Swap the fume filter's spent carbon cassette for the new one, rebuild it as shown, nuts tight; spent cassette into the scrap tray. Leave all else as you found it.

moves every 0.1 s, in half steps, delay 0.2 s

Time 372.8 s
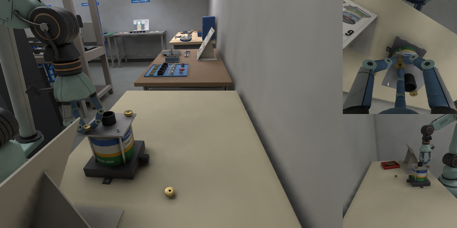C528 R437567362500600500543500590018t500483645i515507645m486511645e356474359

R500498500500622500500t500533476i458479459m538474460
R501498498500622500500
R501498498500620500500
R500498500500618500500
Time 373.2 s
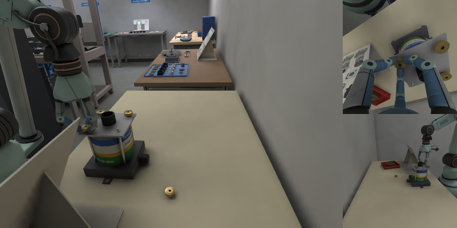C528 R437567362500600500597500523018t500483645i515508645m486510645e356474359

R500498500499620502500
R500498500499620502500t500532478i459480462m536474464
R500498500497622501500
R500498500497612501500t500533476i456482459m535471462
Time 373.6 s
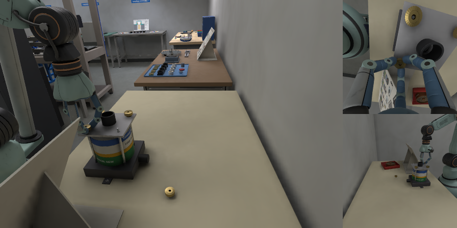C528 R437567362500600500580500439018t500483645i517505645m488512645e356474359

R501498498500570500500
R501498498500526500500i456484460m533470463
hold
hold
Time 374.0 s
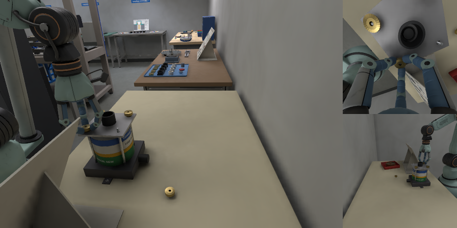C528 R437567362500600500537500407018t500483645i517505645m489512644e356474359

R500498500500540500500t501533477i455486461m532470464
R500498500500572500500
R501498498500556500500t501533477i455486460m532469463
hold
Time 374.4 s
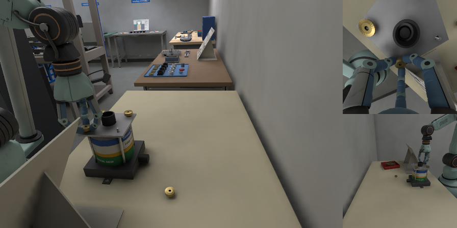C528 R437567362500600500513500401018t500483645i517505645m489512645e356474359

Rt501533477i455487461m531468464
hold
R501498498500506500500t501532477i454487461
R501498498500530500500t501533477m531468464
